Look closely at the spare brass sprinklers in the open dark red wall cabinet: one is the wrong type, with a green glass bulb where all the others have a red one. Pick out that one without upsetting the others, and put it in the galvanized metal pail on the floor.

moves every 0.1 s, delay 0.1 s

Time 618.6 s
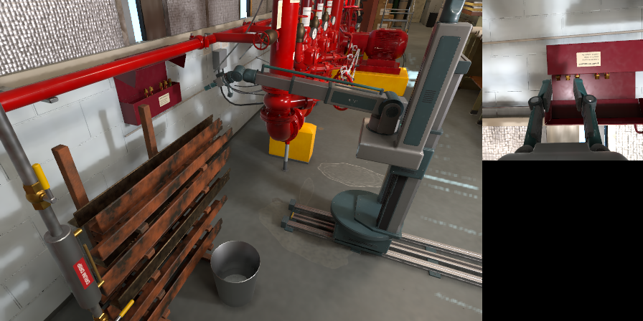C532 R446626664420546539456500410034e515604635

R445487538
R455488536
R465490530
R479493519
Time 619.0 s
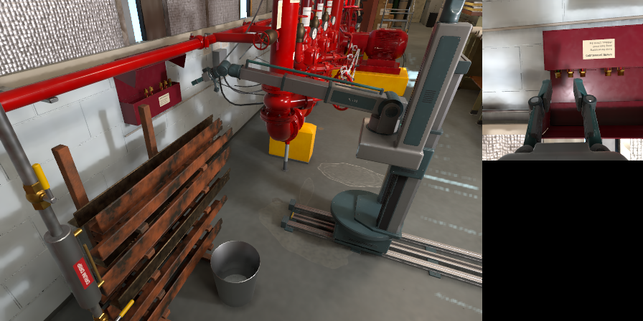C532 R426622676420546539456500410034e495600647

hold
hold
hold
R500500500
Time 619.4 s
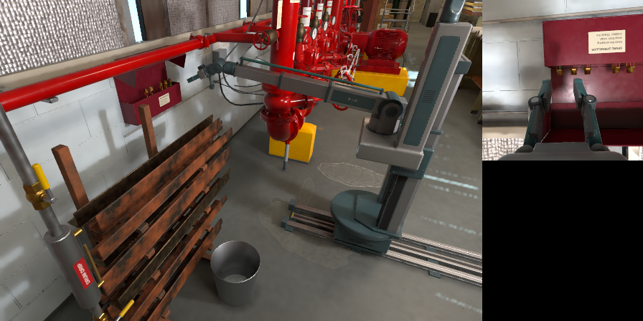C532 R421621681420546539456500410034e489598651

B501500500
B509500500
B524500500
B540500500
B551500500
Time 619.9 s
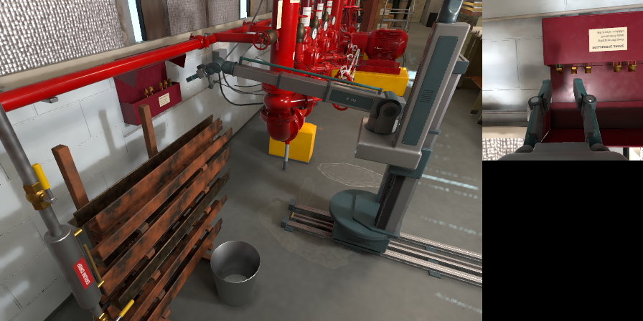C532 R417620682420545539456500410034e486598653

B553500500
B547500500
B534500500
B518500500
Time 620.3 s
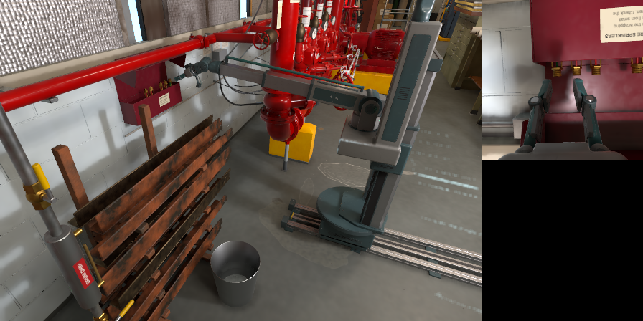C532 R397621692420546539456500410034e466598661

hold
hold
hold
hold
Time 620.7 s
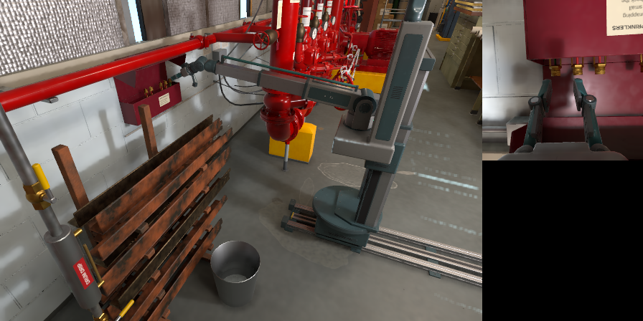C532 R393621693420546539456500410034e462598663

hold
hold
R493502509500501499500
R485505518500502499500
R478509524500503499500
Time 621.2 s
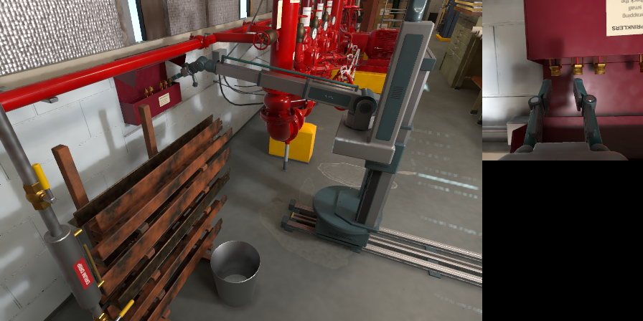C532 R393621694420546539456500410034e462598664

R475512523499503499500
R477512517
R480512513
R484510509
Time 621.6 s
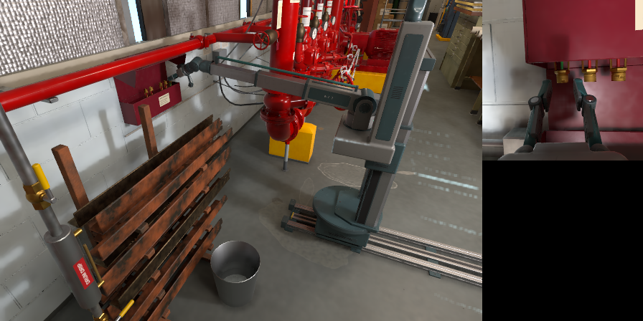C532 R385624701422547542453500412034e453600670

R487508507
R492505504
hold
hold
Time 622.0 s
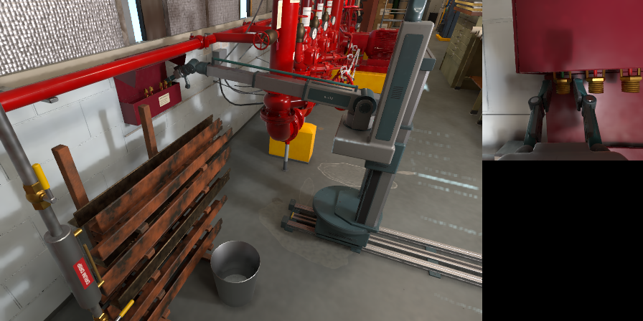C532 R380627704422547542453500412034e448603672

hold
hold
R500500500500500500466
hold
hold
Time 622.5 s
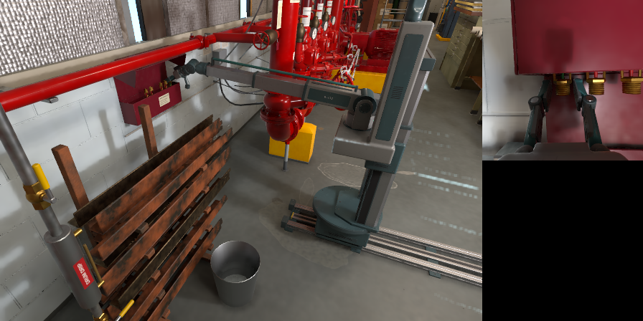C532 R380627704422547542453500412032e448603672

hold
hold
hold
R500498500
R500492500501500502500
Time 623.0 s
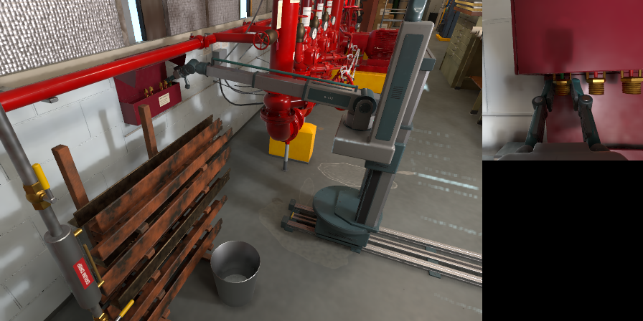C532 R380627704422547542453500412026e448603672

R500484500502500504500
R501478499503500505500
R504477498503500505500
R515481492503500504500
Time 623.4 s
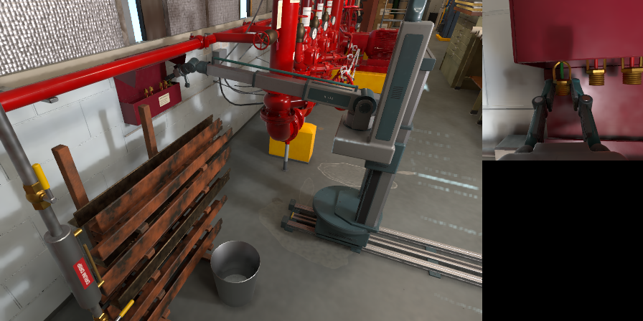C532 R380623704421544543453500412026e448601672

R528487486502500503500
R543492478
R553496473
R558500470499498499500
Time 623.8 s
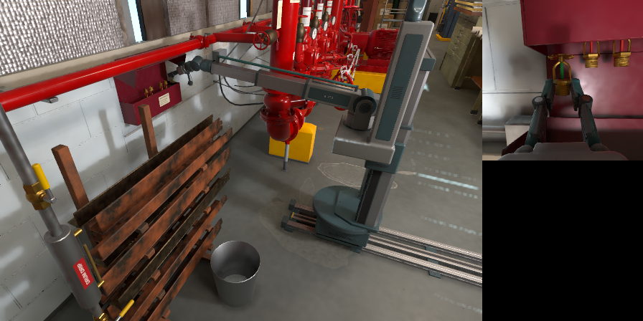C532 R388618700419539544453500412026e457599667

R559502469498496497500
R558503467497494495500
R556505465497493493500
R554506461497492493500
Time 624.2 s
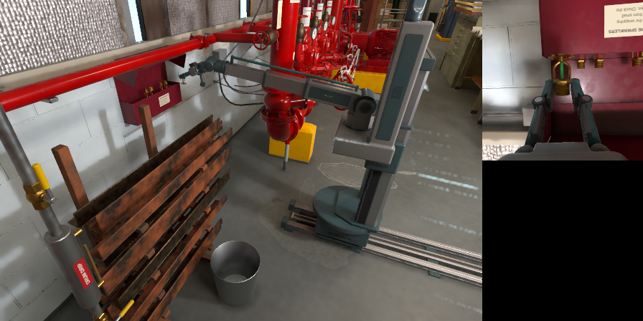C532 R408618690419542540456500410026e478598659

R551507458497492493500
R548508454497492493500
R545508452497492493500
R540509451498492493500
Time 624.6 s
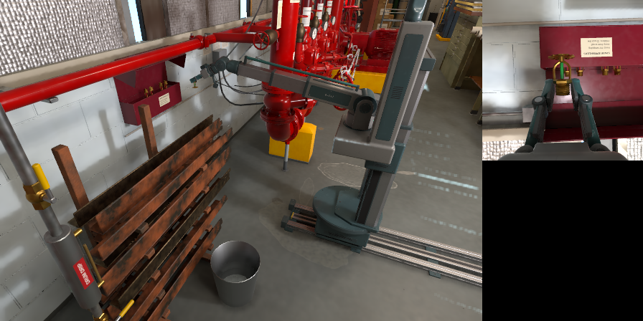C532 R427620676419550531464500407026e496596651

R534509454498493494500
R522507468
R511504484499498497500
hold
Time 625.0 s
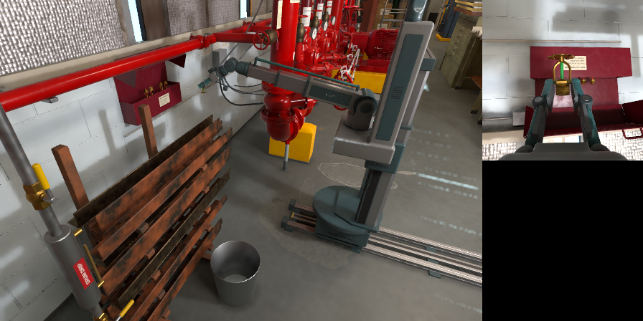C532 R440623660421556523472500404026e508596641

hold
hold
hold
B499500507
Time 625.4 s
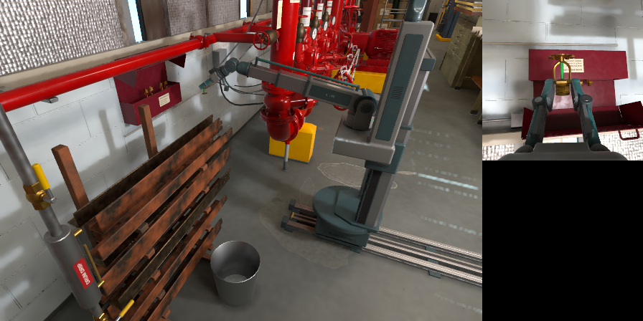C532 R440624659421558523473500404026e509596640

B499500518
B500500531
B500500543
B500500554
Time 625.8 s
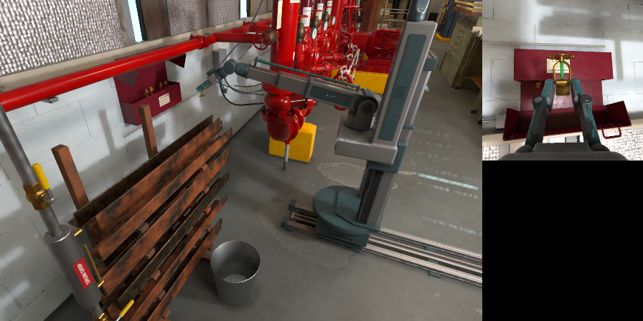C532 R437624645420558518479500402026e507596632

B500500564
R500499500 B500500571
B500500575
B500500577
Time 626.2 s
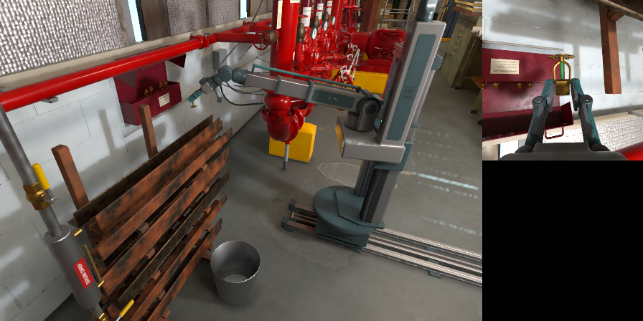C532 R431624599418558502498500400026e502596602

B500500578
B500500576
B500500572
B500500565
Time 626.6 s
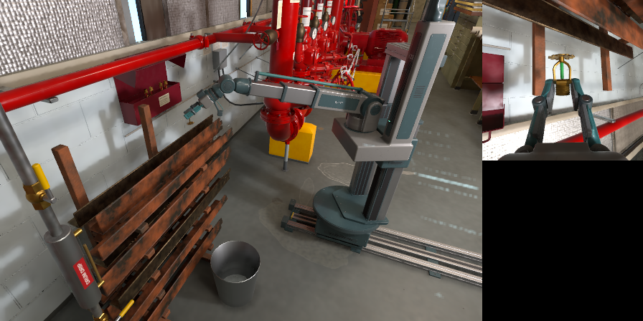C532 R436624544420558484520500402026e505596563

B500500557
B500500546
B500500535
B500500522
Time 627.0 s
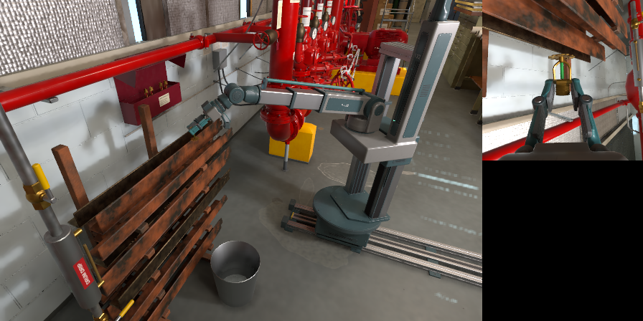C532 R447624508423558471535500406026e512596535

hold
hold
hold
hold
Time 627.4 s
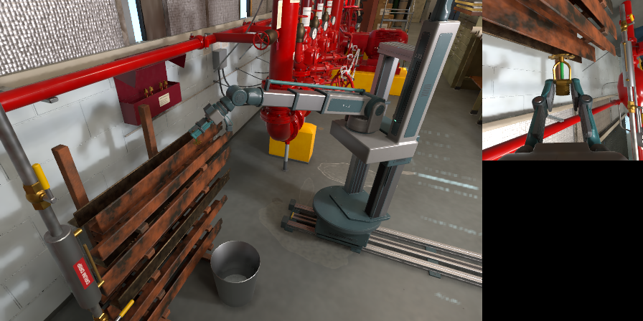C532 R449624503424558469538500407026e515596529

hold
R507517493501499498500
R513535486502499495500
R520555479503498492500
R522565478504498491500
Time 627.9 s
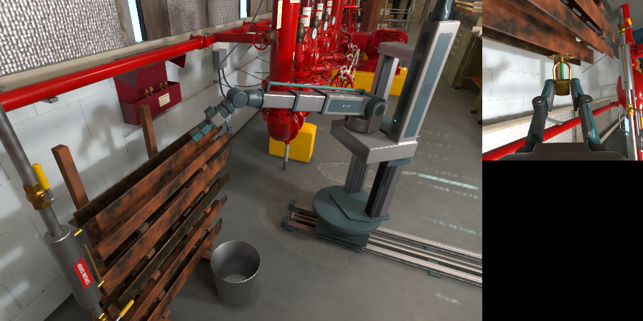C532 R451628501426559469539500408026e516599528

R522571478504497490500
R521574478504497490500
R519575480504497490500
R519575481504497490500
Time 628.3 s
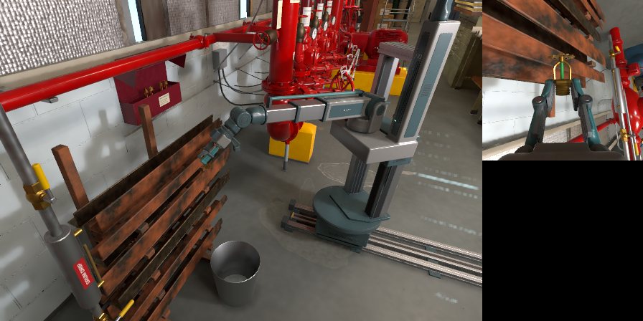C532 R458652493433568470541500409026e519615521

R518576483505497490500
R517576485505497489500
R515577485505497489500
R514577486504497490500
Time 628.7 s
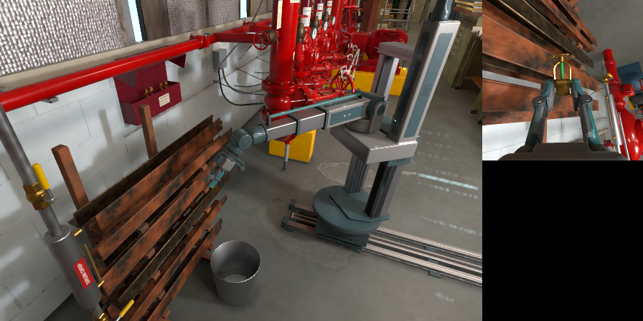C532 R465678487443577472544501410026e519634515

R513577487504497490500
R513577488505498490500
R512577489505498490500
R511577489505497490500
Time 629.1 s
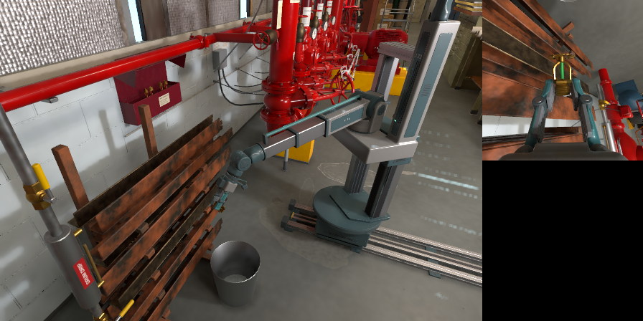C532 R469705482453585475547500412026e517653509

R511577490505497490500
R510577491505497491500
R510578492506497491500
R509578492506497491500
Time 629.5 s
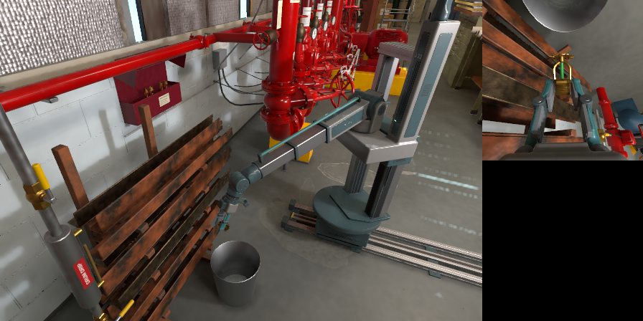C532 R473732479464591479550500413026e514674503

R509578492506497490500
R508576493505498491500
R507569494504498493500
R506559495502499495500
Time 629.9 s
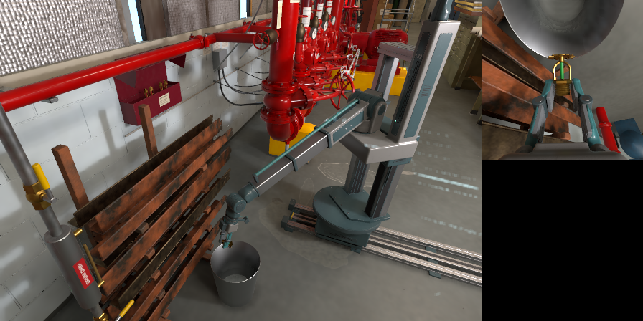C532 R476760476475595485553500415026e510696497

R504538496
hold
hold
hold
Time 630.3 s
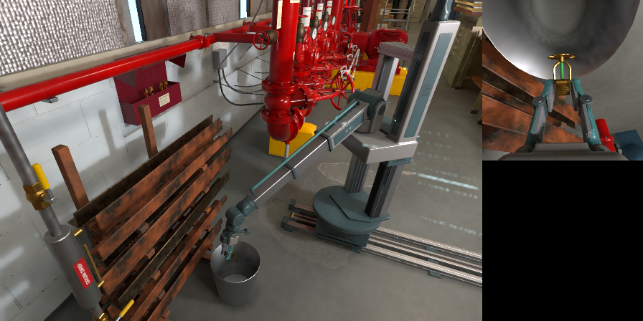C532 R478775475479597486554500416026e509710495

hold
hold
hold
R499500501
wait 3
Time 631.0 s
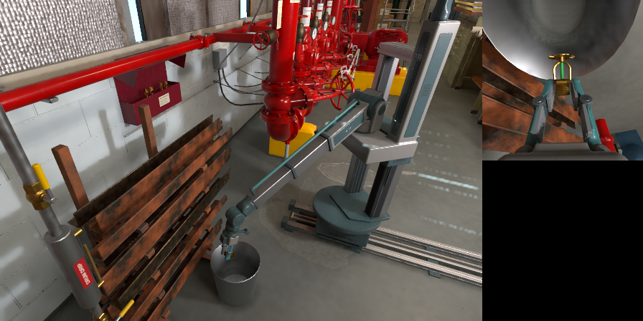C532 R478775475479597486554500416026e509710495

R501518501
R501537502
R500554503
R500560503
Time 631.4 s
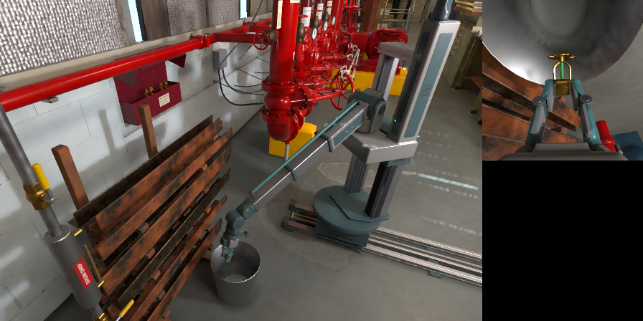C532 R478783475479597486554500416026e509714495

R500562503
R500562502
R501562502
R501562502
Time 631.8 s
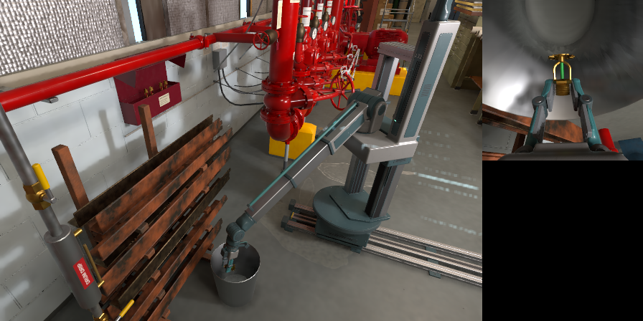C532 R477804476479597486554500416026e508734495

R501562502
R501563502
R500562501
R500561501
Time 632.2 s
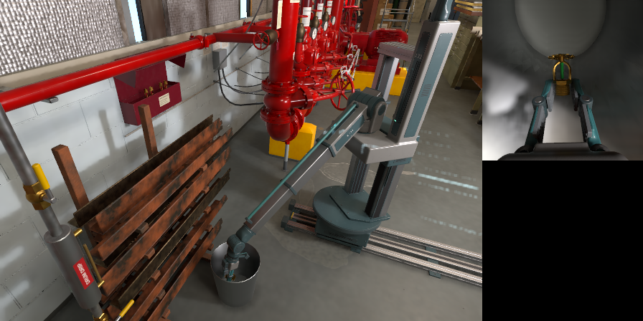C532 R478826477479597486554500416026e507754495

R500555500
R500547500
R501536500
R500525500
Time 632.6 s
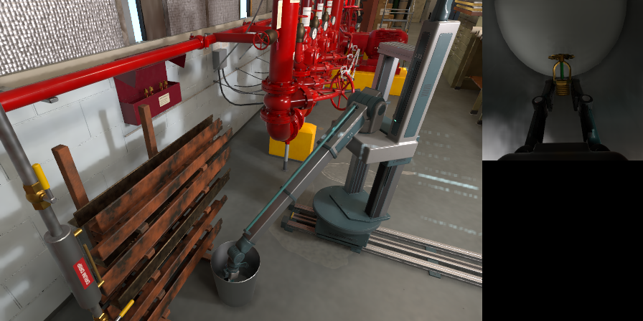C532 R478845477479597486554500416026e506773495

R500514500
hold
hold
R500500500
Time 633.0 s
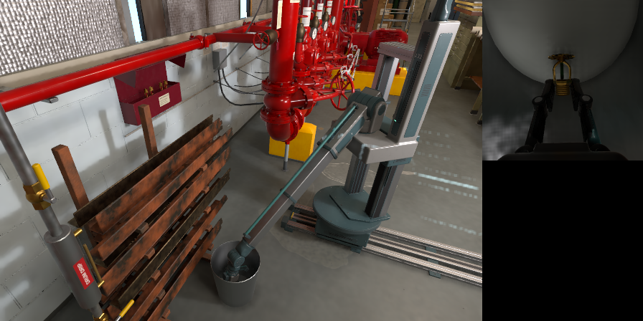C532 R478850477479597486554500416026e506779495

hold
R500500500500501500530
hold
hold
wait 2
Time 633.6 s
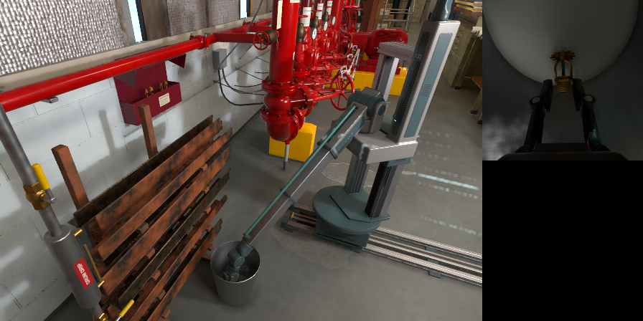C532 R478850477479597486553500415036e506779495

hold
hold
hold
R500498500
R500484500
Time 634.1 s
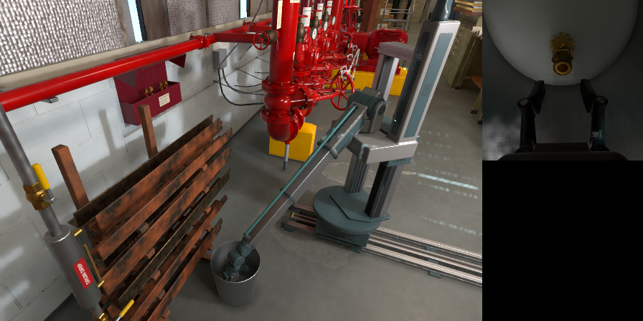C532 R478850477479597486553500415056e506779495

R500467500
R500449500
R500438500
R500432500
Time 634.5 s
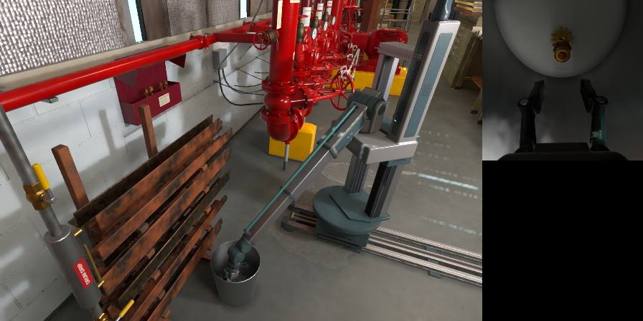C532 R478841477479597486553500415056e507770495

R501431500
R500431500
R500431500
R500431500
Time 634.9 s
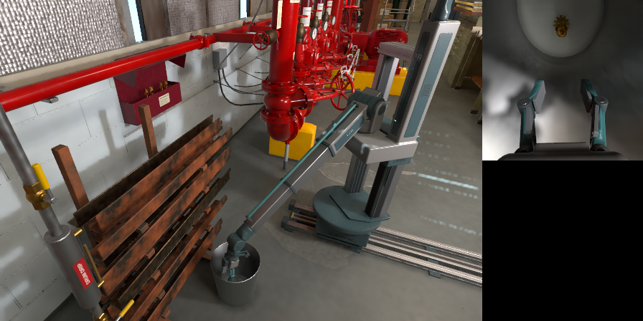C532 R478817477479597486553500415056e508748496

R500430500
R501431501
R504433503
R516440510501500499500
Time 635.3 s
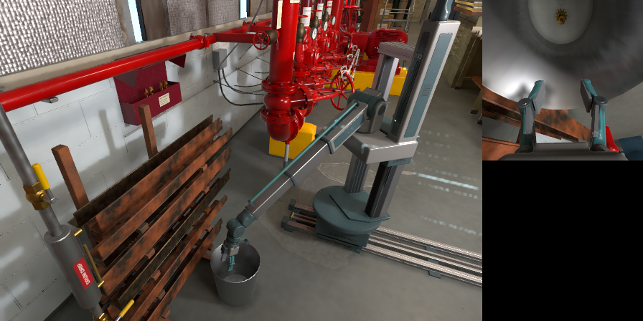C532 R478793477479597486553500415056e509726496

R530451518
R545467527502500498500
R553481532
R554491533501500498500
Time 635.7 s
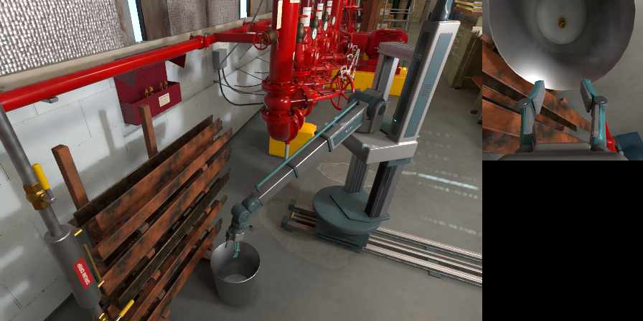C532 R486775482480597487553500415056e517709501

R549495530501500498500
R532496520
R516499510
R504500502
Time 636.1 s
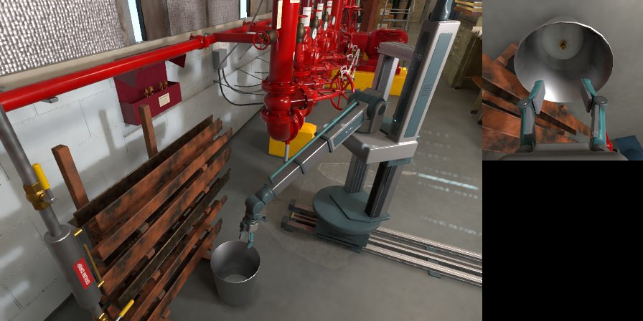C532 R503772493482598489553500415056e532705511

hold
hold
R500500500
hold
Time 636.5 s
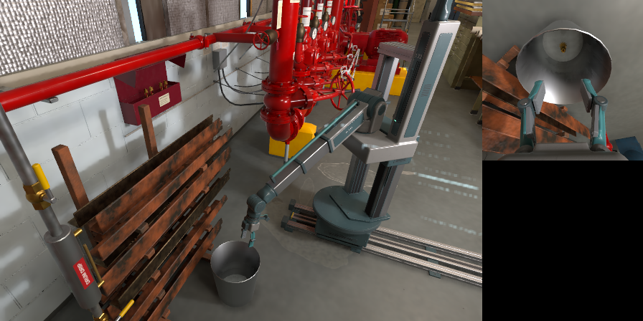C532 R504772493482598489553500415056e533705512

hold
hold
hold
hold
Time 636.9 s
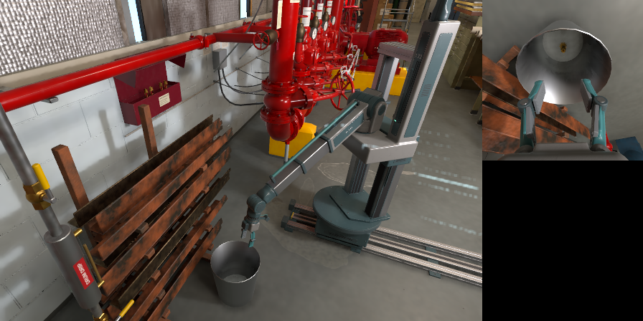C532 R504772494482598489553500415056e533705512

hold
hold
hold
hold
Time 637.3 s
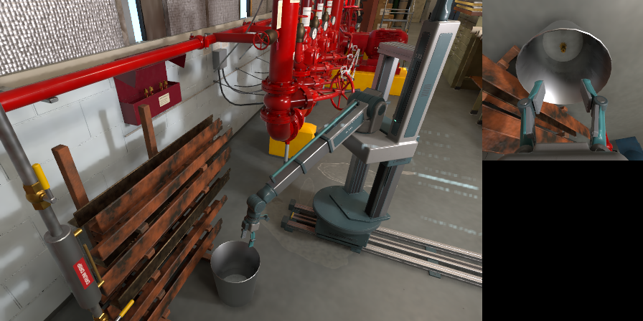C532 R504772494482598489553500415056e533705512

done
